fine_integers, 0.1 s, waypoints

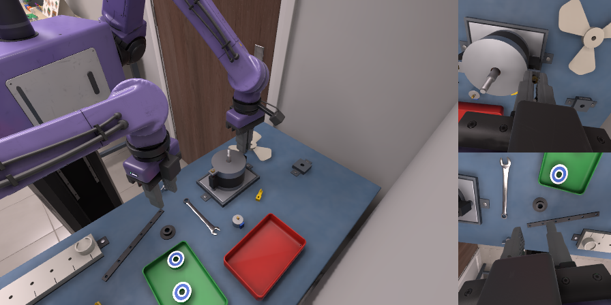R 403 -70 147, 0 0 -100, -4 -100 0, 35. L 484 186 108, 0 0 -100, 41 91 0, 9. Base. Camera 646 -289 544, -29 67 -68, 91 41 1
40283,-6963,14692,31378,-585,-71,3511,48383,18648,10841,6652,30674,8,878,0,0,0

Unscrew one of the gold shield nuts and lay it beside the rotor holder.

40299,-6853,14669,31380,-585,-71,3511,48364,18624,10769,6120,30800,6,0,-5,0,-5
